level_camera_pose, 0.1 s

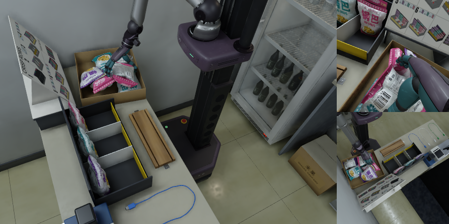R -165 928 1008, 18 96 -23, -92 8 -38, 96, tips 15 -26 115, 21 120 115, 4 120 116, -12 121 112, -28 116 93. Base. Camera 1896, 6 77 63, 100 -8 0
R459732502518596477408508462096t500500500i500500500m500500500r500500500l500500500 B500500500

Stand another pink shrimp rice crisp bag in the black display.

R459730504511594469406499465096r499501500l500501500
